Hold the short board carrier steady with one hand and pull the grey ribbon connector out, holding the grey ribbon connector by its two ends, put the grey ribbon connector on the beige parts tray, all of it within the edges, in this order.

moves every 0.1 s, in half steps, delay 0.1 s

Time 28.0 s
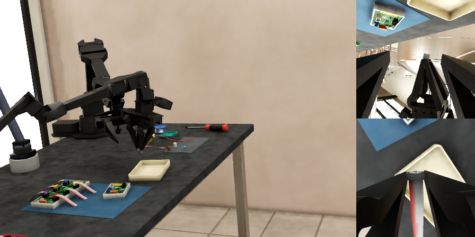C513 R461608631488599504424489564016 L449604654526552419596497529056

R510516536507454488500 L516438553490494498500
R504524529506454491500
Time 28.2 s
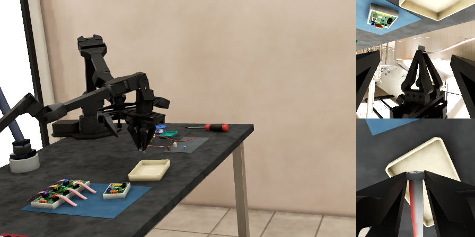C513 R463610634491600505415490552016 L450601660528552419595496530066

R504510523507454488500 L508456512
R503492519510454485500
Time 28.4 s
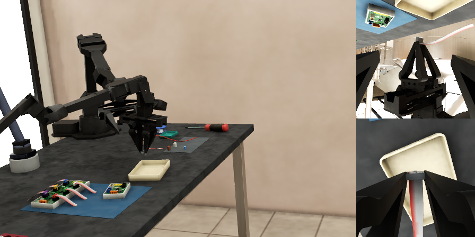C513 R463614636492600505409491541016 L451600662528552419595497532066

R504472512511460483500
R505458509512468481500
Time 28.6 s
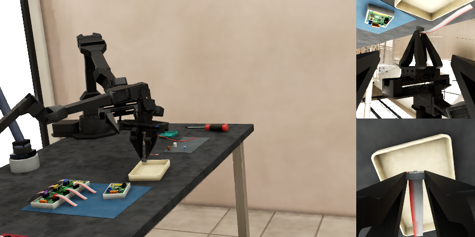C513 R463618637492600505405491528016 L450601662528552419595497532066

R504458506508480484500
hold
